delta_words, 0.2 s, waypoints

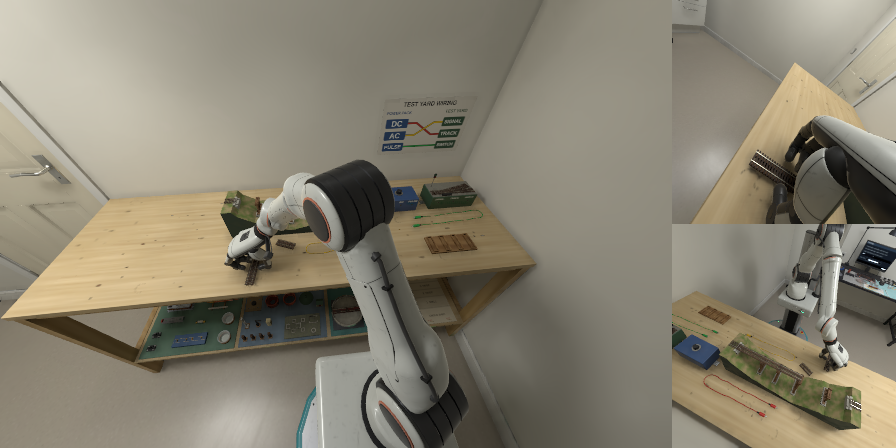R -308 715 460, 0 100 0, -100 0 -2, 25, tips 23 34 155, 24 99 156, 9 62 105, -14 57 93, -30 56 84. Base. Camera 726, 0 72 70, 100 0 0

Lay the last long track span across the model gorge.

R down 9 away 1 tipaway 0 close 4t500503500i500498500m500500500r500500500l500500500 B500500500
